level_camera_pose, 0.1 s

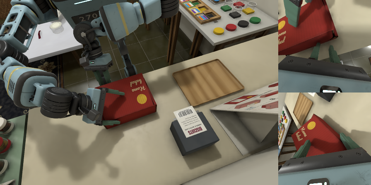R -115 481 242, 69 69 23, -19 47 -86, 99. L -182 484 362, 14 90 -41, -94 25 22, 30. Base. Camera 568, -6 84 54, 100 8 0
R471620311569569523481547414099 L455621341514590459406525522030 B500500500

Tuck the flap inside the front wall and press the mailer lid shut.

R471624311567570523485544411098 L454621342513592462405522523030
